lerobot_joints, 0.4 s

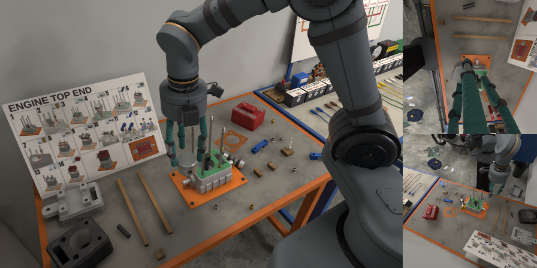R joints 26 -69 23 102 -17 64 -110, 463 172 215, 0 0 -100, 70 71 0, 61. Torso joints 789. Base. Camera 35 383 684, 65 -39 -65, -50 -86 2
{"j1.pos": 26.3, "j2.pos": -69.0, "j3.pos": 23.2, "j4.pos": 102.1, "j5.pos": -17.4, "j6.pos": 64.1, "j7.pos": -110.1, "grip.pos": 48, "t1.pos": 789.2, "forward.pos": 0.0, "left.pos": 0.0, "turn_left.pos": 0.0}

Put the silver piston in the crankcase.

{"j1.pos": 24.5, "j2.pos": -59.3, "j3.pos": 17.2, "j4.pos": 91.6, "j5.pos": -24.7, "j6.pos": 84.5, "j7.pos": -130.8, "grip.pos": 41, "t1.pos": 789.1, "forward.pos": 0.0, "left.pos": -0.1, "turn_left.pos": 0.0}
